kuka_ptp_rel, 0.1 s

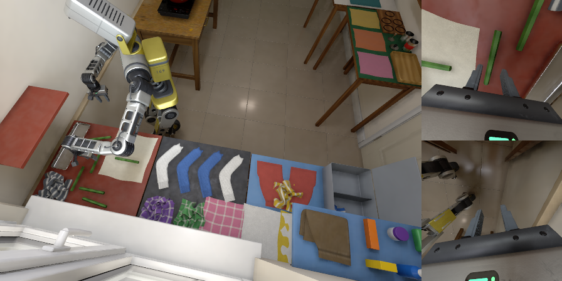R joints 43 28 -66 113 51 -103 -9, 345 -81 834, 0 0 -100, 99 -17 0, 39. L joints 58 56 -71 89 -107 82 -89, 461 326 840, 0 0 -100, 86 -51 0, 40. Torso joints 430. Base. Camera -36 958 1980, -16 -41 -90, -94 33 2

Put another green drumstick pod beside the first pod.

L: PTP_REL {A1 -0.32, A2 -0.16, A3 -0.12, A4 -0.32, A5 -0.20, A6 -0.44, A7 -0.11}
